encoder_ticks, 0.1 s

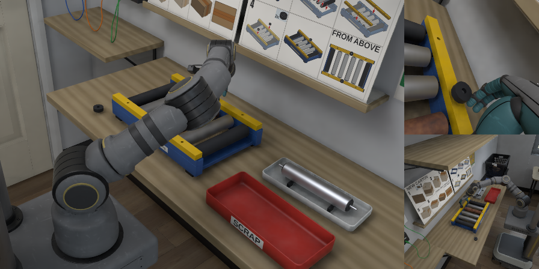R joints 30 56 71 79 -58 45 8, 604 163 98, 0 0 -100, 83 56 0, 48, tips 13 8 104, 17 68 105, 3 69 105. Torso joints 455. Base. Camera -259 -650 766, 58 59 -56, 74 -68 5
2392,2686,2859,2944,1392,2556,2140,48,13,8,104,17,68,105,3,69,105,455,0,0,2048

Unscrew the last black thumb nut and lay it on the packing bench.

2339,2688,2840,2915,1383,2561,2165,52,13,8,104,18,74,105,3,70,105,455,0,0,2048
